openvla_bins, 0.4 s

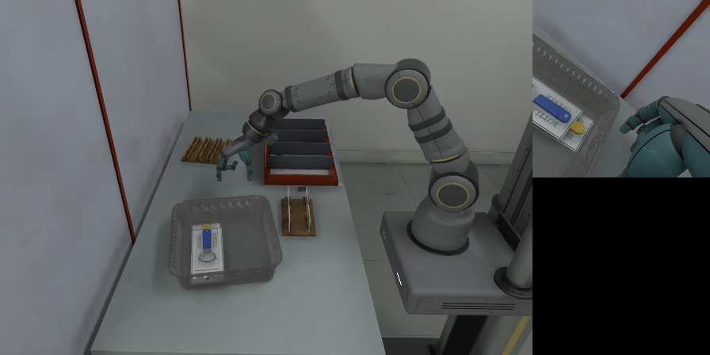R -83 -1 1073, 1 92 40, -100 2 -2, 45, tips 12 0 105, 13 78 106, 5 36 62. Base. Camera 731, 0 -83 -55

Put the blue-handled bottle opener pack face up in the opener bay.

96 184 82 127 85 100 141 128 128 128 128 128 128 128 128 128 128 128 128
